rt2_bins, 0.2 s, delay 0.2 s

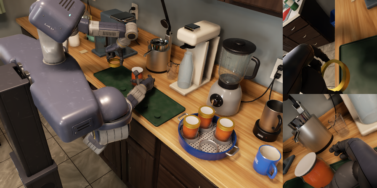R 571 234 73, 26 91 -31, 96 -28 -1, 93, tips 14 -7 124, 21 100 126, 4 100 125, -13 101 122, -28 100 105. L 485 365 156, 0 0 -100, 41 -91 0, 46, tips 15 -5 125, 15 -88 126, 6 -45 63, -10 -42 56, -22 -42 51. Base. Camera -192 -668 841, 52 61 -60, 77 -64 2

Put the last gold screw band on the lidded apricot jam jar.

0 132 143 123 128 128 128 9 128 128 128 128 128 128 128 128 128 128 128 128 128 128 128 128 128 128 128 128 128 172 128 128 128 128 128 128 128 128 128 128 128 128 128 128 128 128 128 128
